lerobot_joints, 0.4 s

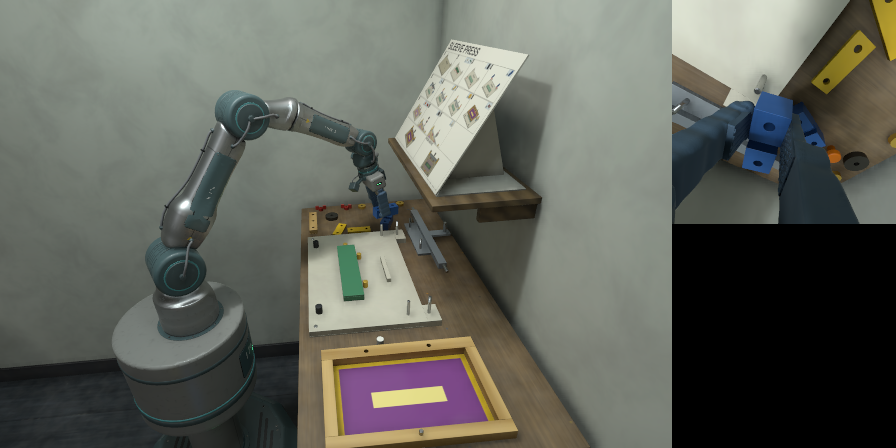R joints -30 30 88 -3 47 14, 603 314 899, 25 9 -97, -30 95 1, 29. Torso joints 23. Base. Camera 404 -854 1491, 4 88 -48, 100 -7 -6
{"j1.pos": -29.7, "j2.pos": 29.9, "j3.pos": 88.0, "j4.pos": -3.4, "j5.pos": 47.0, "j6.pos": 14.0, "grip.pos": 32, "t1.pos": 22.9, "forward.pos": 0.0, "left.pos": 0.0, "turn_left.pos": 0.0}

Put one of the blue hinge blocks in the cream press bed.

{"j1.pos": -29.1, "j2.pos": 30.6, "j3.pos": 87.1, "j4.pos": -9.4, "j5.pos": 48.8, "j6.pos": 34.1, "grip.pos": 22, "t1.pos": 22.9, "forward.pos": 0.1, "left.pos": 0.0, "turn_left.pos": 0.0}
